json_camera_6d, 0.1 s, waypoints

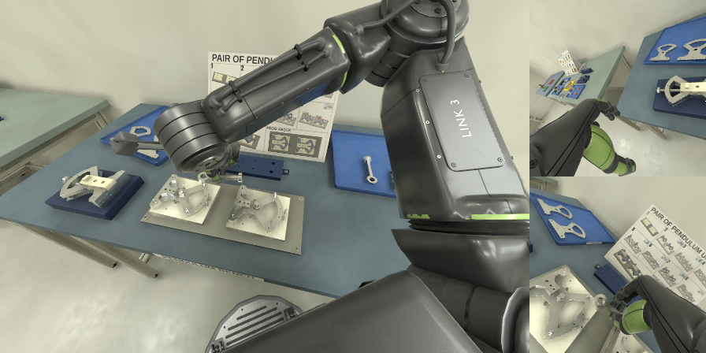R -113 -2 427, -5 64 77, -2 -77 63, 3, tips 15 38 124, 23 56 126, 6 56 125, -10 43 56, -22 42 51. L -584 51 261, 0 67 74, 57 61 -55, 80, tips 15 1 124, 24 -95 125, 7 -94 125, -10 -40 66, -22 -39 60. Base. Camera 409, 0 -68 -74
{"right": {"position": [-0.113, -0.002, 0.427], "rotation": [-0.999, -0.011, -0.051, -0.024, -0.772, 0.635], "gripper": 0.003, "thumb": [0.015, 0.038, 0.124], "index": [0.023, 0.056, 0.126], "middle": [0.006, 0.056, 0.125], "ring": [-0.010, 0.043, 0.056], "little": [-0.022, 0.042, 0.051]}, "left": {"position": [-0.584, 0.051, 0.261], "rotation": [0.824, -0.419, 0.382, 0.567, 0.610, -0.554], "gripper": 0.080, "thumb": [0.015, 0.001, 0.124], "index": [0.024, -0.095, 0.125], "middle": [0.007, -0.094, 0.125], "ring": [-0.010, -0.040, 0.066], "little": [-0.022, -0.039, 0.060]}, "base": [0.000, 0.000, 0.000]}

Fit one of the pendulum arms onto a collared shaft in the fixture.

{"right": {"position": [-0.177, 0.024, 0.428], "rotation": [-0.977, -0.195, 0.084, 0.203, -0.744, 0.636], "gripper": 0.000, "thumb": [0.017, 0.050, 0.120], "index": [0.023, 0.051, 0.124], "middle": [0.005, 0.050, 0.122], "ring": [-0.010, 0.043, 0.056], "little": [-0.021, 0.042, 0.050]}, "left": {"position": [-0.584, 0.051, 0.261], "rotation": [0.826, -0.414, 0.382, 0.563, 0.614, -0.553], "gripper": 0.081, "thumb": [0.015, 0.001, 0.124], "index": [0.024, -0.096, 0.125], "middle": [0.007, -0.094, 0.125], "ring": [-0.010, -0.040, 0.066], "little": [-0.021, -0.039, 0.059]}, "base": [0.000, -0.001, 0.001]}
